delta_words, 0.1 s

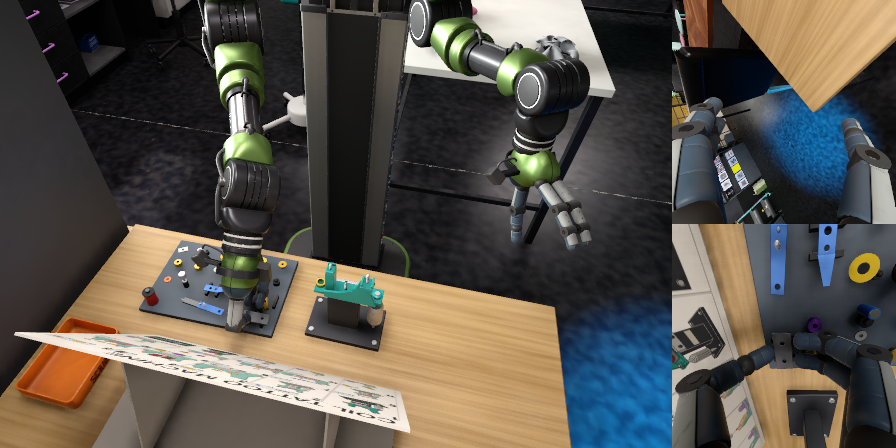R -143 657 417, -1 100 -7, 21 7 97, 18, tips 0 -18 129, 12 17 130, -12 17 130. L 342 525 480, 20 72 -66, -21 69 69, 126, tips 0 75 145, 12 -74 147, -12 -74 147. Base. Camera 1533, 1 72 69, 100 -1 0

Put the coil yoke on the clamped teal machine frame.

R down 7 near 1 tipaway 0 open 1t500500500i500500500m500500500 L right 0i500500500m500500500 B500500500
